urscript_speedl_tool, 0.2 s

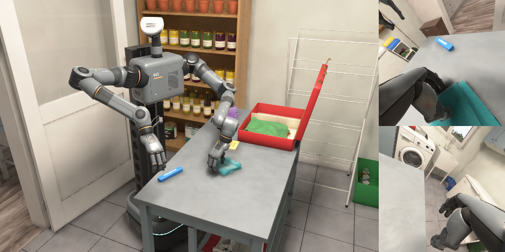R -150 761 1184, -1 100 0, 50 0 -87, 56, tips 16 11 124, 27 83 125, 6 83 124, -16 84 121. L 131 911 1405, 16 98 12, 78 -20 59, 46, tips 17 -16 124, 26 -78 125, 6 -78 125, -15 -78 121. Base. Camera 1748, -1 44 90, 100 2 0

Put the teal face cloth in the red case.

speedl(in_tool([0.000, 0.000, 0.000, 0.00, 0.00, 0.00]), a=5) # right
rq_move(106) # right
set_thumb([0.000, 0.000, 0.000]) # right
set_index([0.000, 0.000, 0.000]) # right
set_middle([0.000, 0.000, 0.000]) # right
set_ring([0.000, 0.000, 0.000]) # right
speedl(in_tool([0.000, 0.000, 0.058, 0.00, 0.00, 0.00]), a=5) # left
rq_move(134) # left
set_thumb([0.000, 0.000, 0.000]) # left
set_index([0.000, 0.000, 0.000]) # left
set_middle([0.000, 0.000, 0.000]) # left
set_ring([0.000, 0.000, 0.000]) # left
set_base([0.000, 0.000, 0.00])
